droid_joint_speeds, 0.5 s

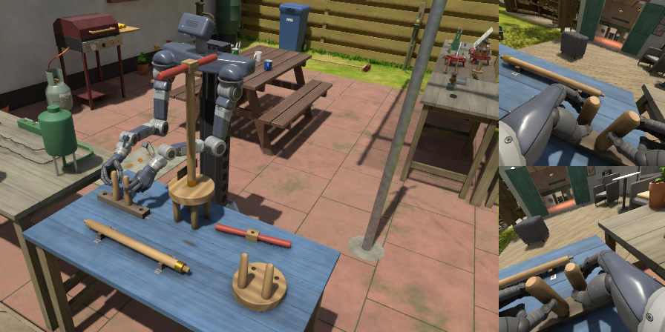R joints -13 24 1 75 0 -39 63, 656 -48 845, 42 64 -64, 84 -55 0, 28, tips 15 22 125, 24 65 126, 6 67 126, -10 40 66, -22 39 59. L joints -12 24 -4 75 -5 -40 71, 654 35 844, 44 -63 -64, -82 -57 0, 28, tips 15 -22 125, 24 -66 126, 6 -66 126, -10 -40 66, -21 -39 60. Torso joints 564. Base. Camera 1666 1138 1827, -77 -38 -51, -48 88 7

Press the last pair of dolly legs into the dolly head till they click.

[0.00, -0.01, 0.00, 0.01, 0.00, 0.00, 0.00, 0.89, 0.002, 0.025, -0.007, -0.002, -0.009, -0.004, 0.000, -0.011, -0.004, 0.000, 0.001, -0.009, 0.002, 0.000, -0.006, 0.00, 0.00, 0.00, 0.00, 0.00, 0.00, 0.00, 0.88, 0.003, -0.030, -0.008, -0.001, 0.008, -0.004, -0.001, 0.012, -0.005, 0.000, 0.001, -0.009, 0.002, 0.000, -0.007, 0.000, 0.000, 0.000, 0.000]
